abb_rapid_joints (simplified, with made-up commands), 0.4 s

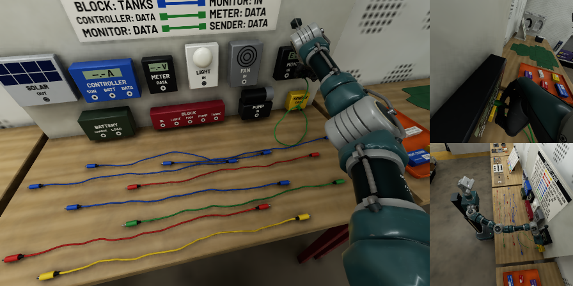R joints 85 37 -57 37 28 -78 94, 750 -505 183, 44 0 -90, 0 -100 0, 2, tips 16 34 107, 18 57 109, 6 46 62, -10 44 56, -22 42 51. Torso joints 656. Base. Head -12 45. Camera 129 -20 520, 69 -15 -71, -21 -98 0
MoveAbsJ [85.2,37.0,-57.4,37.0,27.5,-77.9,93.7], v10, fine, tool0;
g_MoveTo 1.8;
Set_thumb [15.9,34.3,106.5];
Set_index [18.3,56.6,109.1];
Set_middle [6.5,45.7,62.0];
Set_ring [-9.8,43.5,55.7];
Set_little [-22.1,41.7,50.6];
Set_torso [655.5];
Set_base [0.0,0.0,0.0];
Set_head [-12.0,44.9];

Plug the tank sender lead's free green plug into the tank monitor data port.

MoveAbsJ [85.1,37.2,-57.3,37.5,27.5,-78.1,93.8], v10, fine, tool0;
g_MoveTo 0.0;
Set_thumb [15.3,33.4,106.5];
Set_index [18.3,57.6,109.2];
Set_middle [6.5,45.6,62.1];
Set_ring [-9.9,43.6,55.6];
Set_little [-21.8,41.6,50.7];
Set_base [0.4,-0.1,0.1];
